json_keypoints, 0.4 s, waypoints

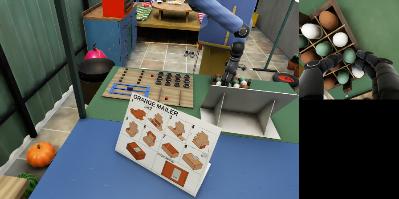R 643 162 890, -3 3 -100, 94 -33 -4, 39, tips 0 -31 176, 15 30 178, -15 30 177. Base. Camera 1977 146 1604, -75 -32 -59, -42 91 3
{"arm": {"points": [647.1, 158.6, 1009.8, 615.1, 171.3, 891.1, 670.7, 152.0, 888.7], "thumb": [0.0, -31.4, 176.3], "index": [15.2, 30.3, 178.0], "middle": [-15.2, 29.6, 177.4]}, "base": [0.0, 0.0, 0.000]}

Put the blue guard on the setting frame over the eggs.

{"arm": {"points": [647.1, 158.1, 1049.7, 615.1, 170.8, 931.0, 670.9, 151.3, 928.6], "thumb": [0.0, -31.8, 176.3], "index": [15.2, 30.5, 177.9], "middle": [-15.2, 30.8, 178.4]}}
